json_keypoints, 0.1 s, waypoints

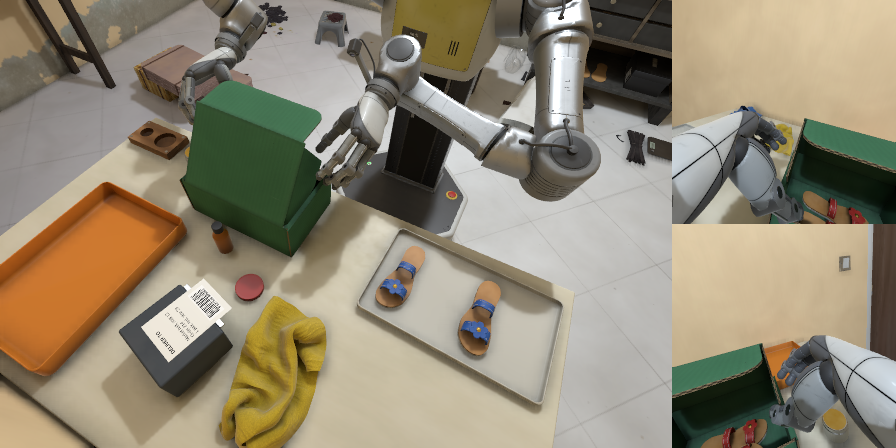R 630 -279 153, 56 53 -64, 79 -58 21, 38, tips 14 23 134, 25 78 135, 6 77 136, -11 78 131. L 624 -35 154, 55 -52 -65, -78 -59 -20, 85, tips 10 0 134, 25 -102 135, 6 -101 135, -12 -101 132. Base. Camera 1038 203 619, -52 -26 -81, -47 88 2
{"right": {"points": [563.3, -342.5, 229.5, 607.2, -262.2, 146.5, 653.0, -295.8, 158.7], "thumb": [14.1, 23.4, 133.9], "index": [24.9, 77.9, 134.9], "middle": [6.3, 77.4, 135.6], "ring": [-11.4, 78.1, 131.4]}, "left": {"points": [557.2, 27.3, 232.0, 582.5, -65.6, 143.1, 665.0, -3.6, 164.3], "thumb": [10.4, -0.3, 133.5], "index": [25.0, -102.0, 135.5], "middle": [6.3, -101.4, 135.2], "ring": [-11.7, -101.5, 131.8]}, "base": [0.0, 0.0, 0.000]}

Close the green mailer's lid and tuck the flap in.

{"right": {"points": [551.4, -355.9, 234.8, 597.4, -276.0, 152.7, 642.9, -310.0, 165.9], "thumb": [14.0, 23.9, 134.3], "index": [25.1, 77.6, 135.7], "middle": [6.3, 76.7, 135.4], "ring": [-11.3, 77.8, 131.4]}, "left": {"points": [553.2, 43.4, 246.8, 567.6, -47.0, 153.1, 654.9, 8.2, 172.1], "thumb": [10.4, 0.1, 133.8], "middle": [6.3, -101.6, 135.1], "ring": [-11.7, -101.8, 131.8]}, "base": [-0.1, -0.1, 0.000]}
